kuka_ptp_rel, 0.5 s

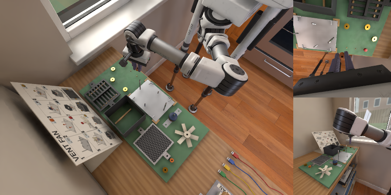R joints -44 109 76 120 67 92 80, 611 -136 965, 1 0 -100, 36 -93 0, 16. Torso joints 556. Base. Camera 896 201 1625, -29 -27 -92, -71 70 2

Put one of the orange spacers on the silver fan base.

PTP_REL {A1 -10.51, A2 -3.93, A3 1.72, A4 -7.84, A5 4.91, A6 3.10, A7 18.74}
GRIP(0.0)
